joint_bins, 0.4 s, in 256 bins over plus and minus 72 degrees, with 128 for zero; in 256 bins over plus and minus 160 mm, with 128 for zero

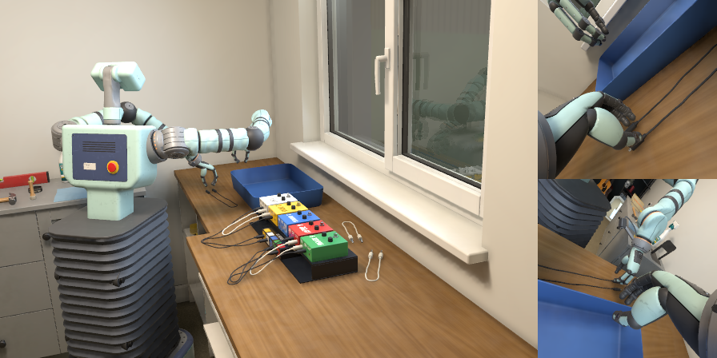R joints 70 69 -49 72 153 -105 -47, 549 -316 154, 0 0 -100, -13 99 0, 20, tips 13 23 104, 20 56 105, 5 56 105. L joints 117 9 -116 77 77 -31 82, 511 -170 52, 0 0 -100, -73 69 0, 20, tips 13 -23 105, 20 -56 105, 5 -56 105. Torso joints 186. Base. Camera -1770 -1218 804, 91 31 -29, 30 -95 -5

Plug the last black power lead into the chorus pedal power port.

128 128 128 128 128 128 128 66 128 128 128 128 128 128 128 128 128 119 128 127 125 117 129 131 62 128 128 128 128 128 128 128 128 128 128 128 128 128
